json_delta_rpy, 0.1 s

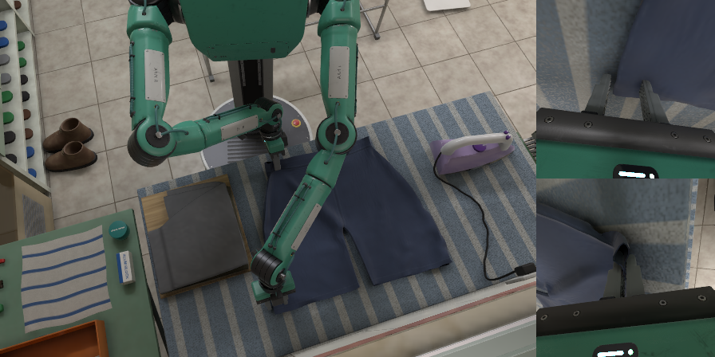R 398 70 840, 46 11 -88, -86 -20 -47, 4. L 832 41 837, 34 9 -94, -24 97 0, 38. Base. Camera 934 19 2037, -38 2 -93, 6 100 -1

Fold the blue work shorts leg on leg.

{"right": {"grip": 0.05}, "left": {"position": {"x": -0.5, "y": 1.4, "z": -0.2}, "rotation": {"roll": 0.2, "pitch": 0.1, "yaw": 0.1}, "grip": 0.27}}
